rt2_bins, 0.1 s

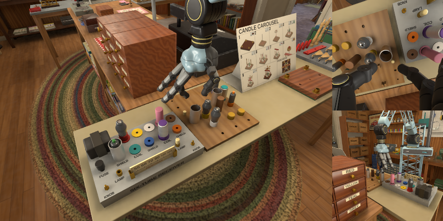R 624 -245 162, 1 2 -100, 70 71 2, 45, tips 0 -35 176, 30 119 162, 0 33 178, -30 125 157. Camera 398 239 560, 44 -59 -68, -82 -58 -3

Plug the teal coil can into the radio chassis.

0 124 111 125 128 129 114 178 128 128 128 128 127 129 128 128 128 128 128 128
